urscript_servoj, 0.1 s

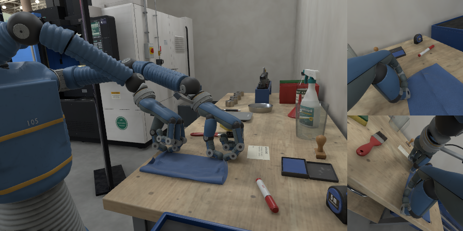R joints 126 -21 32 72 -73 -50 79, 784 79 6, 2 -28 -96, 100 -4 4, 0, tips 30 60 176, 34 88 178, 10 70 120, -18 64 107. L joints 98 11 60 42 -69 -33 34, 1008 79 2, 6 -31 -95, -100 3 -7, 0, tips 30 -61 175, 33 -85 179, 11 -70 120, -18 -64 107. Torso joints 187. Camera 1174 -692 368, -40 88 -24, 91 40 -7
servoj([2.1947, -0.3602, 0.5647, 1.2572, -1.2738, -0.8708, 1.3714]) # right
rq_move(255) # right
set_thumb([0.030, 0.060, 0.176]) # right
set_index([0.034, 0.088, 0.178]) # right
set_middle([0.010, 0.070, 0.120]) # right
set_ring([-0.018, 0.064, 0.107]) # right
servoj([1.7142, 0.1915, 1.0535, 0.7386, -1.2039, -0.5845, 0.5876]) # left
rq_move(255) # left
set_thumb([0.030, -0.061, 0.175]) # left
set_index([0.033, -0.085, 0.179]) # left
set_middle([0.011, -0.070, 0.120]) # left
set_ring([-0.018, -0.064, 0.107]) # left
set_torso([0.187])

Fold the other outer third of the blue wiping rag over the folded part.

servoj([2.1885, -0.3623, 0.5623, 1.2546, -1.2741, -0.8695, 1.3695]) # right
rq_move(254) # right
set_thumb([0.030, 0.064, 0.176]) # right
set_index([0.034, 0.083, 0.179]) # right
servoj([1.7155, 0.1957, 1.0483, 0.7508, -1.2067, -0.5807, 0.5941]) # left
set_thumb([0.029, -0.064, 0.176]) # left
set_index([0.034, -0.082, 0.178]) # left
set_middle([0.010, -0.070, 0.120]) # left
